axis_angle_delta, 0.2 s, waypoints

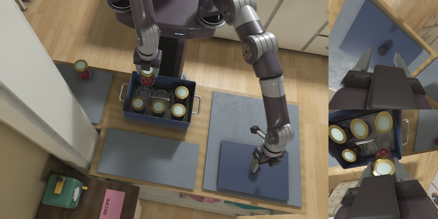R 348 -23 201, 0 -1 -100, 0 -100 1, 58. L 608 474 102, 24 13 -96, 46 -89 0, 65. Base. Camera 869 96 1080, -39 -3 -92, -18 98 4

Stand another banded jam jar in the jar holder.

right position: 0.5 4.6 0.0; rotation: 0.99 -0.13 0.09 0.7; gripper: 5.0
left position: 0.0 0.0 0.0
base: 0.0 0.0 0.0
